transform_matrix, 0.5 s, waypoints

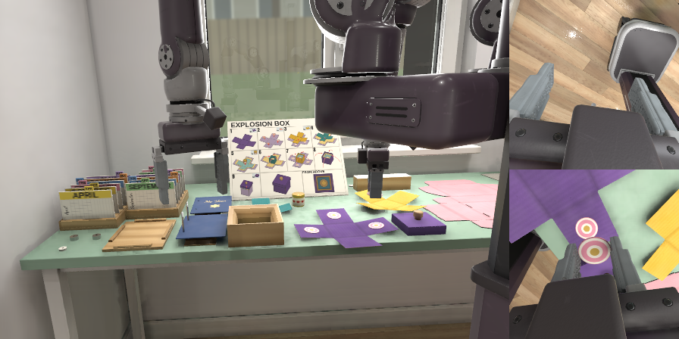R 305 -130 104, 4 -4 -100, 78 -63 5, 39. L 231 382 207, 0 0 -100, 0 -100 0, 94. Base. Camera -323 535 375, 87 -43 -23, -45 -89 -3
right matrix: 0.628 0.778 0.035 0.305 0.778 -0.626 -0.042 -0.130 -0.010 0.054 -0.999 0.104; gripper: 0.039
left matrix: 1.000 0.000 -0.002 0.231 0.000 -1.000 0.001 0.382 -0.002 -0.001 -1.000 0.207; gripper: 0.094
base: 0.000 0.000 0.000

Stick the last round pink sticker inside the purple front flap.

right matrix: 0.628 0.778 0.001 0.251 0.778 -0.628 -0.010 -0.028 -0.007 0.007 -1.000 0.086; gripper: 0.035
left matrix: 1.000 0.000 -0.002 0.231 0.000 -1.000 0.001 0.381 -0.002 -0.001 -1.000 0.206
